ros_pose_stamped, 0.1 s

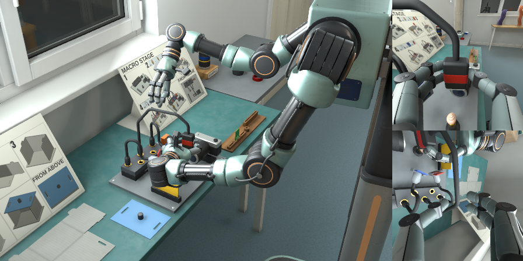R 608 -12 1000, -1 71 -71, -1 71 71, 30, tips 0 -24 146, 12 23 146, -12 23 147. L 486 16 887, 6 -98 -18, -100 -5 -5, 34, tips 0 23 145, 12 -29 146, -12 -27 147. Base. Camera -10 1158 1744, 32 -77 -55, -93 -38 0
right_pose: {position: {x: 0.6079, y: -0.0118, z: 0.9999}, orientation: {x: 0.005, y: -0.924, z: -0.383, w: 0.001}}
right_gripper: {position: 0.0296}
right_thumb: {thumb_x: 0.0000, thumb_y: -0.0239, thumb_z: 0.1455}
right_index: {index_x: 0.0115, index_y: 0.0228, index_z: 0.1463}
right_middle: {middle_x: -0.0115, middle_y: 0.0229, middle_z: 0.1470}
left_pose: {position: {x: 0.4864, y: 0.0162, z: 0.8871}, orientation: {x: 0.545, y: -0.541, z: 0.476, w: 0.428}}
left_gripper: {position: 0.0339}
left_thumb: {thumb_x: 0.0000, thumb_y: 0.0232, thumb_z: 0.1446}
left_index: {index_x: 0.0115, index_y: -0.0285, index_z: 0.1459}
left_middle: {middle_x: -0.0115, middle_y: -0.0271, middle_z: 0.1468}
base: {forward: 0.0000, left: 0.0000, turn_left: 0.000}

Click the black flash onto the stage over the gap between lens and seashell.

right_pose: {position: {x: 0.6078, y: -0.0003, z: 0.9867}, orientation: {x: 0.005, y: -0.924, z: -0.382, w: 0.000}}
right_gripper: {position: 0.0299}
right_index: {index_x: 0.0115, index_y: 0.0229, index_z: 0.1463}
right_middle: {middle_x: -0.0115, middle_y: 0.0230, middle_z: 0.1470}
left_pose: {position: {x: 0.4867, y: 0.0162, z: 0.8873}, orientation: {x: 0.545, y: -0.541, z: 0.477, w: 0.428}}
left_gripper: {position: 0.0193}
left_thumb: {thumb_x: 0.0000, thumb_y: 0.0000, thumb_z: 0.1355}
left_index: {index_x: 0.0115, index_y: -0.0159, index_z: 0.1430}
left_middle: {middle_x: -0.0115, middle_y: 0.0016, middle_z: 0.1359}
base: {forward: 0.0000, left: -0.0002, turn_left: 0.000}
